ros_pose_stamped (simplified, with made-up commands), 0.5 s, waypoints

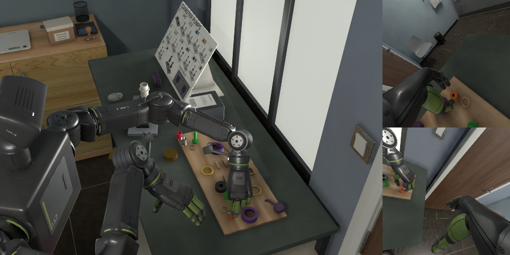R 427 -2 280, 0 0 -100, 100 0 0, 96, tips 15 -12 123, 21 106 124, 4 106 125, -13 107 122, -28 104 102. L 564 215 62, -1 0 -100, -11 99 1, 33, tips 15 -23 124, 24 -71 125, 6 -71 125, -10 -40 66, -22 -39 59. Base. Camera 565 -705 1183, -11 75 -65, 99 15 0
right_pose: {position: {x: 0.4274, y: -0.0021, z: 0.2801}, orientation: {x: -0.707, y: -0.707, z: 0.001, w: 0.000}}
right_gripper: {position: 0.0960}
right_thumb: {thumb_x: 0.0149, thumb_y: -0.0120, thumb_z: 0.1231}
right_index: {index_x: 0.0211, index_y: 0.1056, index_z: 0.1242}
right_middle: {middle_x: 0.0039, middle_y: 0.1063, middle_z: 0.1253}
right_ring: {ring_x: -0.0126, ring_y: 0.1067, ring_z: 0.1216}
right_little: {little_x: -0.0282, little_y: 0.1043, little_z: 0.1022}
left_pose: {position: {x: 0.5636, y: 0.2150, z: 0.0623}, orientation: {x: 0.057, y: -0.998, z: -0.003, w: 0.005}}
left_gripper: {position: 0.0331}
left_thumb: {thumb_x: 0.0152, thumb_y: -0.0228, thumb_z: 0.1242}
left_index: {index_x: 0.0240, index_y: -0.0711, index_z: 0.1252}
left_middle: {middle_x: 0.0059, middle_y: -0.0707, middle_z: 0.1250}
left_ring: {ring_x: -0.0096, ring_y: -0.0401, ring_z: 0.0658}
left_little: {little_x: -0.0217, little_y: -0.0385, little_z: 0.0592}
base: {forward: 0.0000, left: 0.0000, turn_left: 0.000}

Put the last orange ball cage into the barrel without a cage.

right_pose: {position: {x: 0.4267, y: -0.0017, z: 0.2805}, orientation: {x: -0.707, y: -0.707, z: 0.001, w: 0.000}}
left_pose: {position: {x: 0.5620, y: 0.2158, z: 0.0385}, orientation: {x: 0.058, y: -0.998, z: -0.002, w: 0.004}}
left_thumb: {thumb_x: 0.0154, thumb_y: -0.0229, thumb_z: 0.1242}
left_middle: {middle_x: 0.0059, middle_y: -0.0713, middle_z: 0.1250}
left_ring: {ring_x: -0.0097, ring_y: -0.0401, ring_z: 0.0654}
left_little: {little_x: -0.0216, little_y: -0.0386, little_z: 0.0592}
base: {forward: -0.0001, left: 0.0000, turn_left: 0.000}
